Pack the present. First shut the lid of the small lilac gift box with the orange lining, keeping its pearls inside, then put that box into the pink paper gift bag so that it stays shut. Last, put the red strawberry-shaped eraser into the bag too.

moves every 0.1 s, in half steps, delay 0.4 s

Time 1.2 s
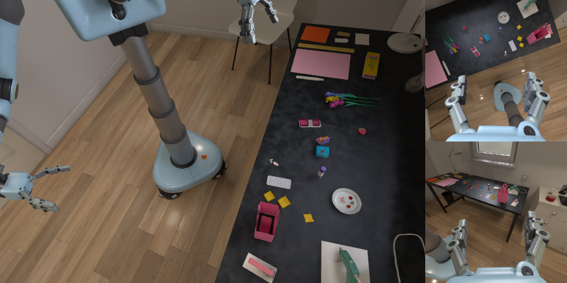C556 R367652319595529505508491401104e306618394 L521614422529592473431500428104e537532505

hold
L502498498
L513494489496498498500
L532488476488494497500
L554480462482490493500
L575474455475484492500
L595466450471480490500
L611462448467474488500e504596524
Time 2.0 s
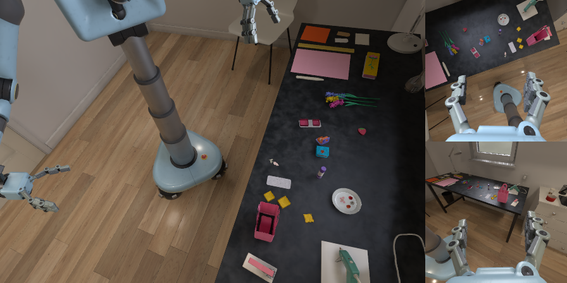C556 R366652319595529505508491401104e306618394 L523613420530591471432499427104e537531504

Re498500500 L625464458467470486500e499600512
L634470469467466488500e496614504
L635482479469462490500
L630498489474460494500
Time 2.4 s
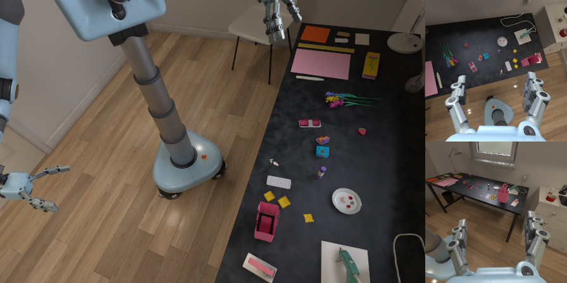C556 R367652319595529505508491401104e306618394 L541607411540582459441489420104e538545510

L618516496480460495500
L600534501484462499500
L578548501490464503500
L558556498494468504500
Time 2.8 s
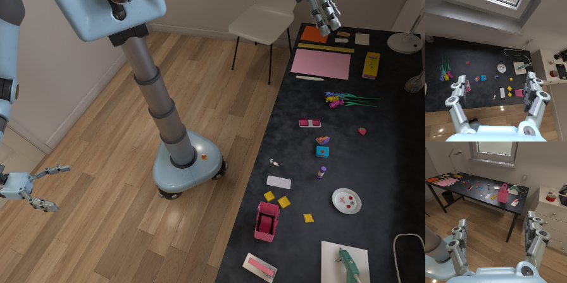C556 R367652319595529505508491401104e306619394 L569602405557569455462474411104e537568510

L540562491496474506500
L523560488499480508500
L511552487500484506500
L503540490502488504500
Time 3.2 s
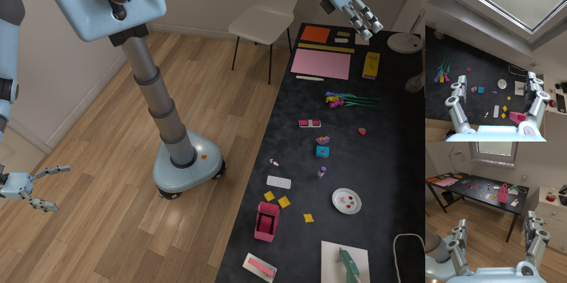C556 R367652319595530505508491401104e306619394 L590610405567566466488465407104e532592500

L499526492502492504500
L498512496
hold
hold
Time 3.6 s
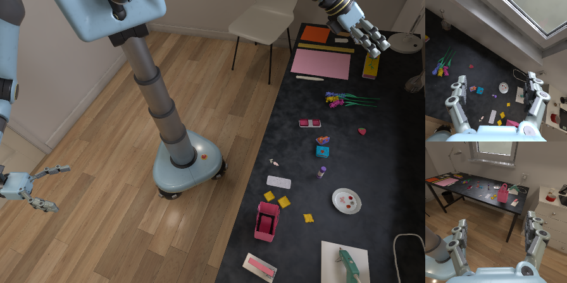C556 R367652319595530505508491401104e306619394 L594622403567570475503464407104e526605487

hold
hold
hold
R500502502 L500502502
R500508502 L500508502
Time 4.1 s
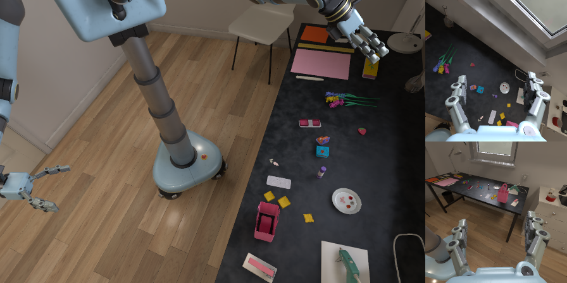C556 R367652319595529505508491401104e306619394 L594625402567571477506465407104e524608483

R498518500e500516500 L500516500e500516500
R500524500e498528500 L500526500e502528500
R500532500e498534500 L498532500e502534500
R500536500e500536500 L500534500e500536500
R500542500e502540500 L500542502e500540500
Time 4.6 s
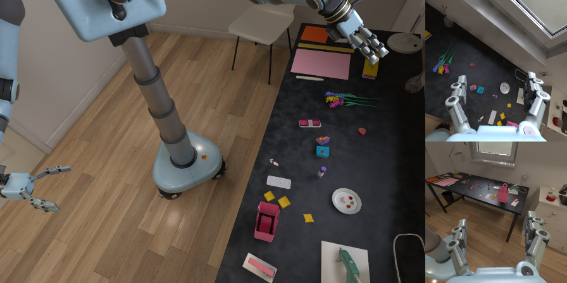C556 R367653319595529505508491401104e306619394 L594626402567571477505465407104e524608484

R500548500e504544500 L500550500e498544502
R500548500e504544500 L500550500e498544502
R500546502e502542500 L500546500e500542502
R500542502e500540500 L500540502e500540502
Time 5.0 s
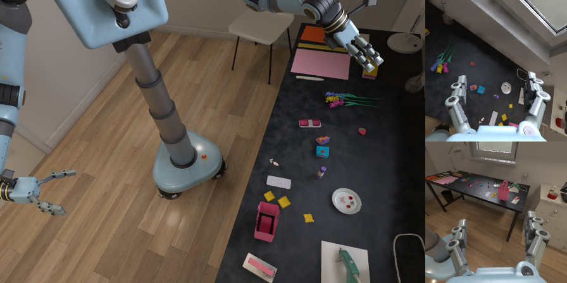C556 R367661319595529505508491401104e306626394 L594634402567571477505465407104e524615484

R498540502e500540500 L498538502e502540502
R498536500e498540500 L498536500e502538500
R500538500e498540500 L500538500e502540500
R500540500e500542500 L500540500e502540500
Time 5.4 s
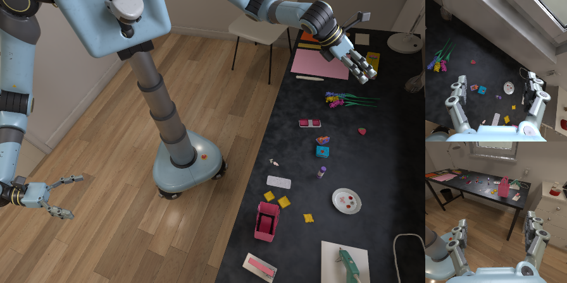C556 R367671319595529505508491401104e307635394 L594644402567571477505465407104e524625484

R500540500e498542500 L500540502e502540500
R500540500e498542500 L500540500e502540502
R500540500e498542500 L500540500e502540500
R500542502e500542500 L500542500e500542500
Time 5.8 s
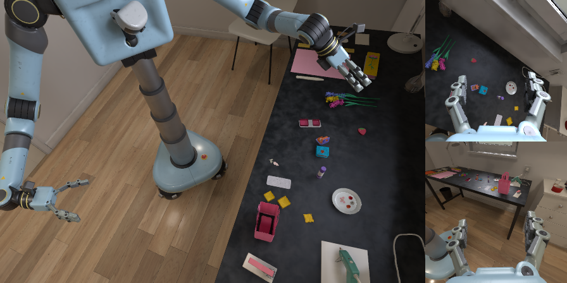C556 R367680319595529505508491401104e307644394 L594653402567571477505465407104e524634484

R500542502e500540500 L500540500e502540502
R500540500e500540500 L500540502e502538502
R498538500e498540500 L500538502e502538502
R498538500e498540500 L498538500e502540500
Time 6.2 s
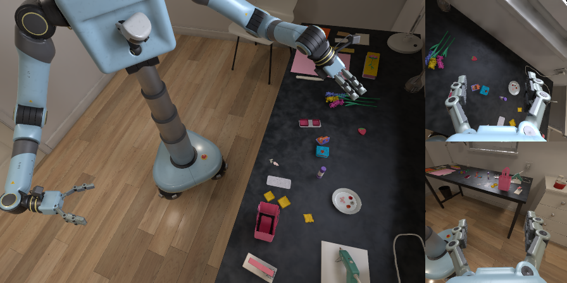C556 R367689319595529505508491401104e307653394 L594662402567571477505465407104e524643484

R500538500e498540500 L498538500e502540500
R500540500e500542500 L500542500e502540500
R500540500e498542500 L500542500e502540500
R500542500e498542500 L500544500e502540502
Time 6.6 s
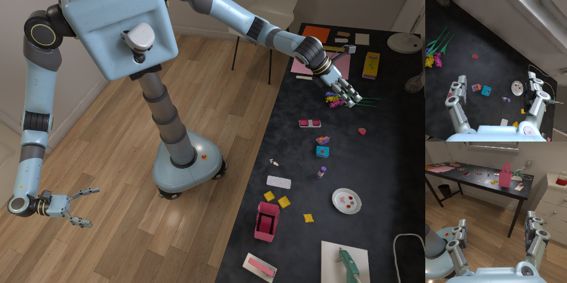C556 R366698319595529505508491401104e306662394 L594671402567571477506465407104e524651484

R500542502e498542500 L500540500e502540502
R500542502e498542500 L500540502e502540502
R498542500e498542500 L498542500e502540502
R498538500e496540500 L498540500e504540502
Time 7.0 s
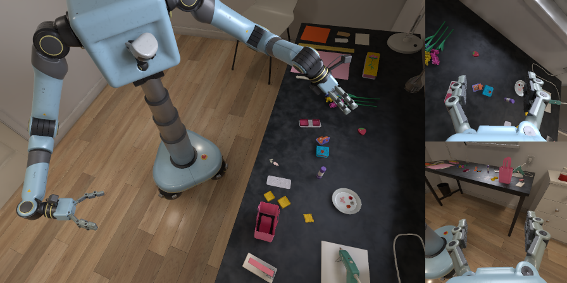C556 R367707319595529505508491401104e306671394 L594680402567571477505465407104e524660484

R500540500e498542500 L500542500e504540502
R500542502e498542500 L500540502e504538502
R500540500e498540500 L500540502e504538502
R500538500e496540500 L500538500e504536502
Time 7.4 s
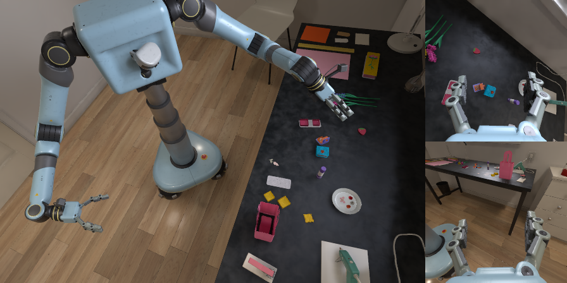C556 R366717319595529505508491401104e306680394 L594690402567571477505465407104e525669485

R500538500e496540500 L500538500e504538502
R500540500e496540500 L500540500e504538502
R500540500e498540500 L500542500e504538502
R500538500e496540500 L500540502e504536502
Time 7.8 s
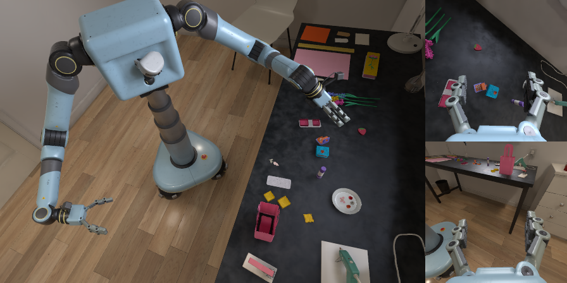C556 R366725319595529505508491401104e305689394 L594698402567571477506465407104e526678485

R500536500e494540500 L500536502e506534504
R500532502e492538501 L500530500e508532503
R500524500e490532501 L500524500e508528501
R500516500e494522500 L500516500e506518502
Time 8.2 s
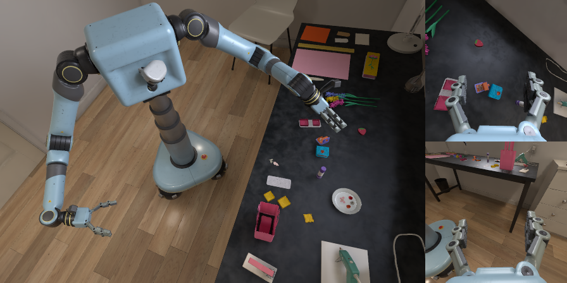C556 R366734319595530505508491401104e305698393 L594707402567571477505465407104e526686486

R498510500e498512500 L500510500e502510502
L500502500
R500502502
hold
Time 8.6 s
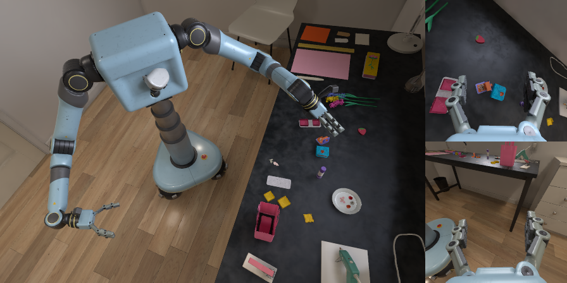C556 R367740319595530505508491401104e303706394 L594714402567571477505465407104e528693486

hold
hold
L503512490500500500460
L507522480500500500460
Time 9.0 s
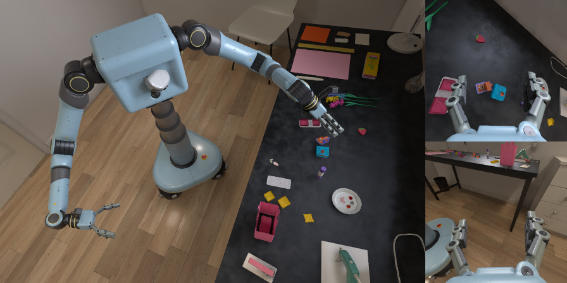C556 R366741319595529505508491401104e302707393 L594714402567571477505465407104e529694486

L506526474500500500460
L506526476500500500460
L507524478500500500460
L507524480500502500460
L505526486500500500460
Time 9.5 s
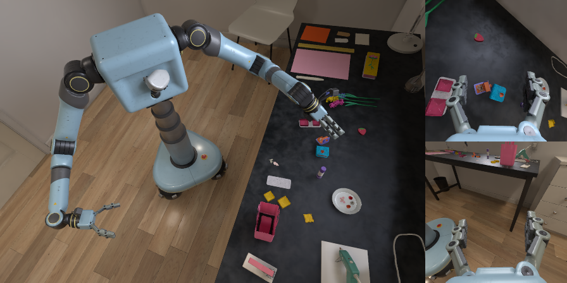C556 R367741319595529505508491401104e302707394 L595716400567571477506465407098e527697483

L501528492498500500460
L500528498498500498460
L498528504500500498468
L495524512
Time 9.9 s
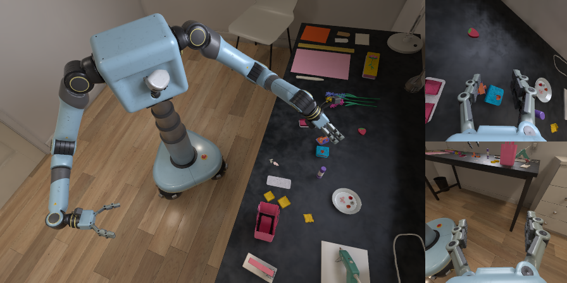C556 R367741319595530505508491401104e303707394 L597722395566571477505465406058e524701476

L493518518
L490510529
L486506535
L486506533
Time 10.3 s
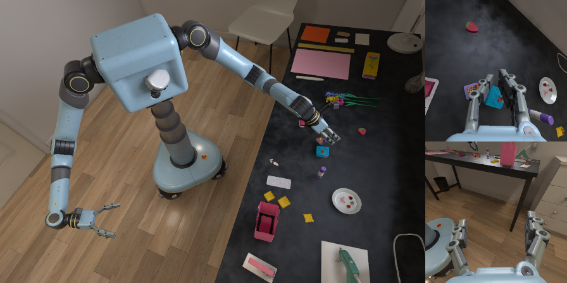C556 R367741319595529505508491401104e303707394 L597728394567571477505465407003e521703475

L490510529
L493516520
L495518512
L498520506
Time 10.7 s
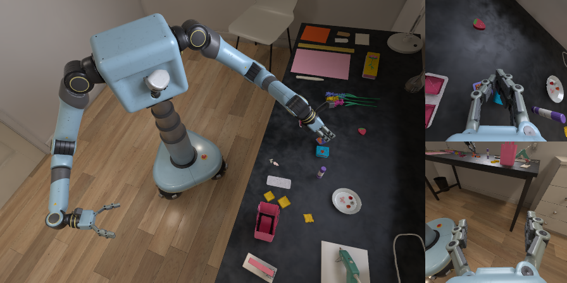C556 R367741319595529505508491401104e303707394 L595731400567570477505465407000e522703483

L498520504
hold
hold
L500504500
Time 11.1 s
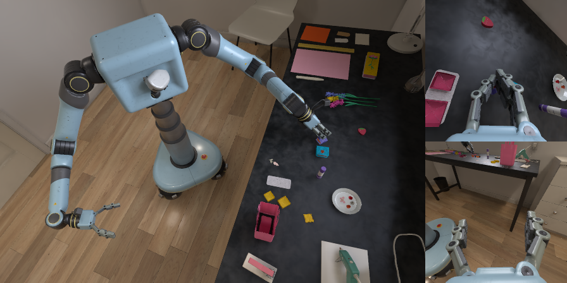C556 R367741319595529505508491401104e303707394 L593734404567570477505465407000e522702489

hold
L500502500
L500486500
L500470500502498502540
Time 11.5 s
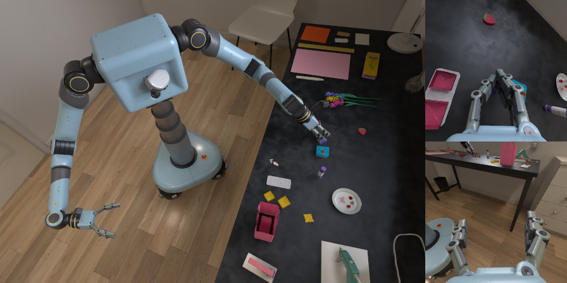C556 R366741319595529505508491401104e303707394 L593736405567570477505464407000e521703489

L498466498509492507540
L496474498515486513540
L494482496519484517533
L494486496521482517500
L492486497523480516500
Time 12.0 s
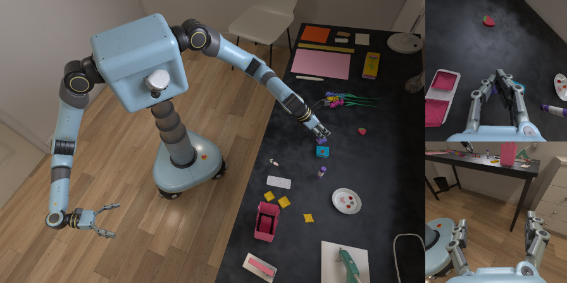C556 R367741319595529505508491401104e303707394 L593733405567571478506465406001e522701489

L492484497523480518500
L492484497521480519500
L492486497519480517500
L492490497513488509500
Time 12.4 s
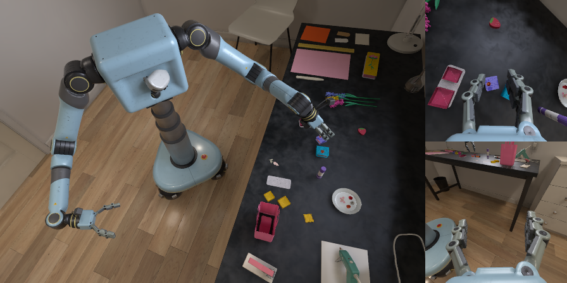C556 R367741319595530505508491401104e303707394 L592729404560580495520479404045e522702475

hold
L500500502502500500500
hold
hold
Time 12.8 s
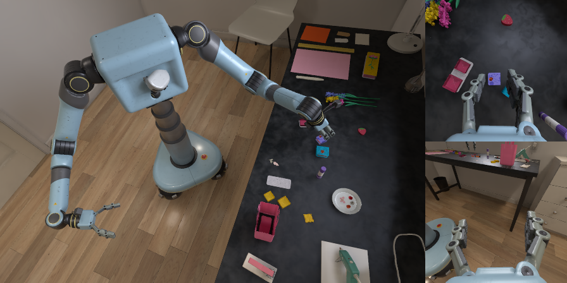C556 R367741319595530505508491401104e303707394 L590726403548586516536497407045e521700457

L502528502500496500500
L504556506500494500500
L504558506
L500542502498500500496
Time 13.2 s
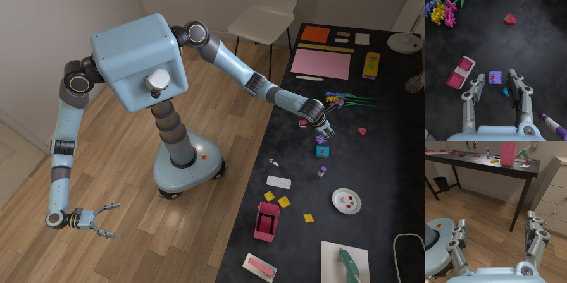C556 R367741319595529505508491401104e303707394 L590726403546587519537500407045e521699454

L498532500498500500500
L500528500
L500516500
hold
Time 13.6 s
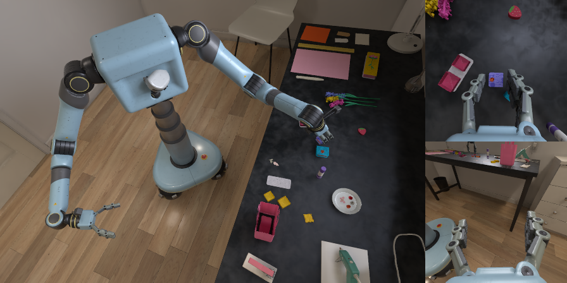C556 R367741319595530505508491401104e303707394 L591735404546587521540501408045e519701455

L500504502500500500491
hold
hold
hold
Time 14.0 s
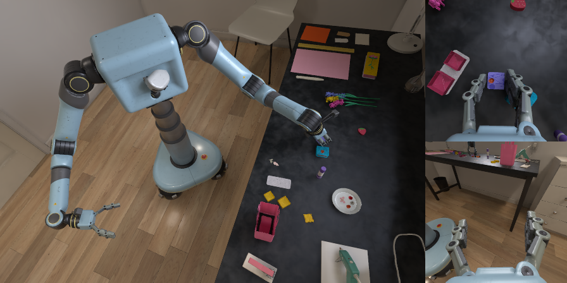C556 R366741319595529505508491401104e303707394 L590740404546587520540500408041e518702455

hold
L498504504
L498496504
L498480504
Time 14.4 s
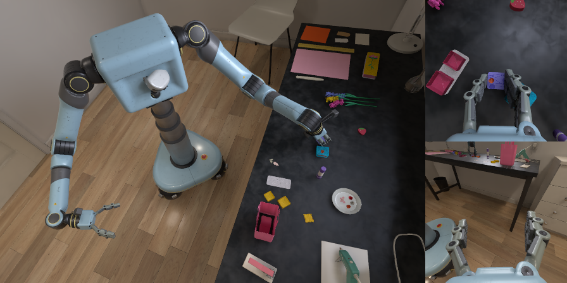C556 R366741319595529505508491401104e303707394 L591740404546587519540499408035e518702455

L500450502
L500420500
L500426500
L500462502
hold
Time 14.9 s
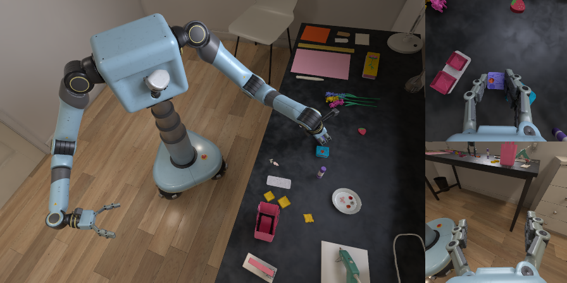C556 R367741319595529505508491401104e303707394 L590737404546587520540500408035e518702456

hold
L500498500
hold
hold
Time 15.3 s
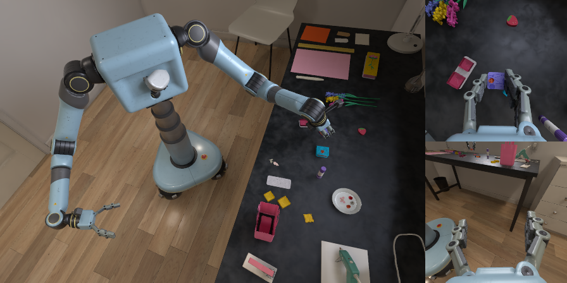C556 R366741319595529505508491401104e303707394 L590725404546587520540500408035e521699455

L500498500
hold
hold
hold
L491488491490488501500
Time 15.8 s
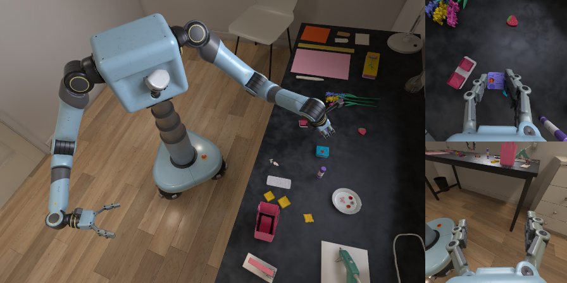C556 R367741319595529505508491401104e303707394 L590725404546587520540500408035e521699455

L483474479478478501500
L478470473472476502500
L478472473470478500500
L478474471468480500500
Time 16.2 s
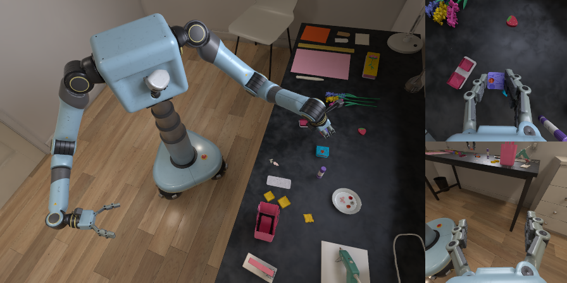C556 R367741319595529505508491401104e303707394 L590725404545587520541499409035e521698454

L478474471466480500500
L480476471466482500500
L480476471466484498500
L478476471466484498500
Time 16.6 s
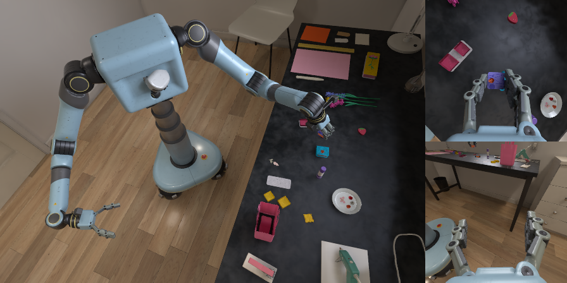C556 R367741319595529505508491401104e303707394 L586719398543590508556480420035e522697454

L478478469466484500500
L478478469464484502500
L478478469464484502500
L478478469466484502500
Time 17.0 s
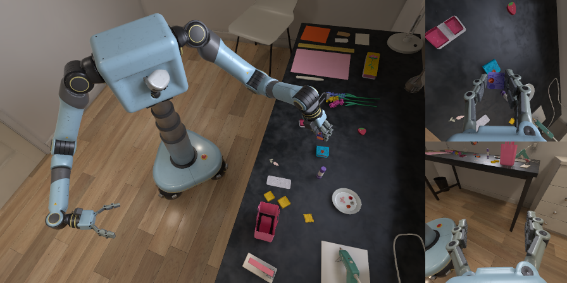C556 R367741319595529505508491401104e303707394 L581714391545589491566461436035e523698458

L478478467466484504500
L476478466466482506500
L474478466466482506500
L472478464468482508500
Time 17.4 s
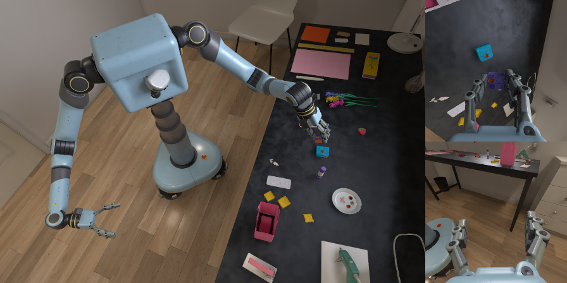C556 R367741319595529505508491401104e303707394 L577709384547584474573446457035e523699462

L472478464469482510500
L471478462471480512500
L471478462471480514500
L469478460473480518500
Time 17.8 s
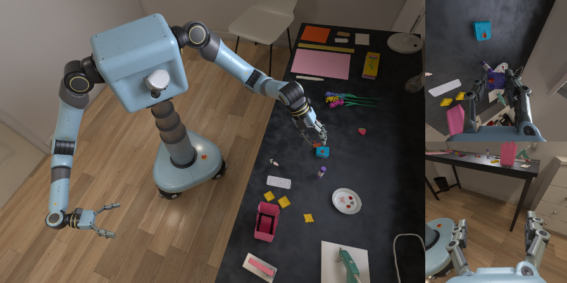C556 R367741319595529505508491401104e303707394 L571704376548578460579441481035e522701463

L467478460475480520500
L467480460480478523500
L465482460482478525500
L465482458484480527500
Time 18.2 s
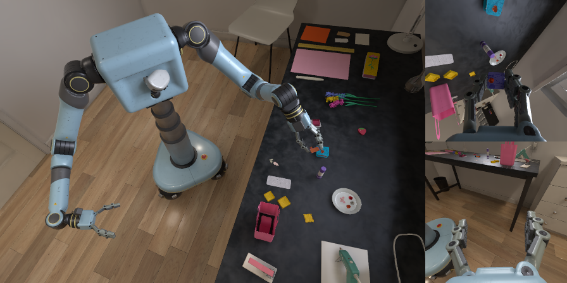C556 R367741319595529505508491401104e303707394 L565700368548572450585448507035e518704458

L465482458486480527500
L465484460488480529500
L463486460492480531500
L465484460494480532500
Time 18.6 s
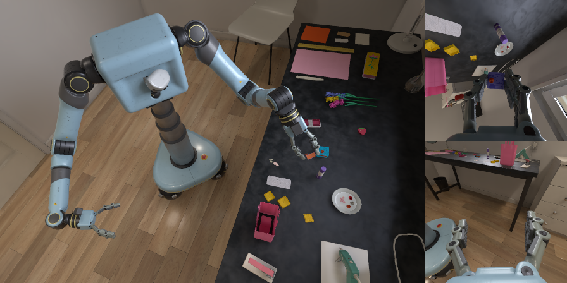C556 R367741319595530505508491401104e303707394 L558696359544572447590466528035e512704448

L465486458496482532500
L463488460498482532500
L463488460500482534500
L463488460502482534500
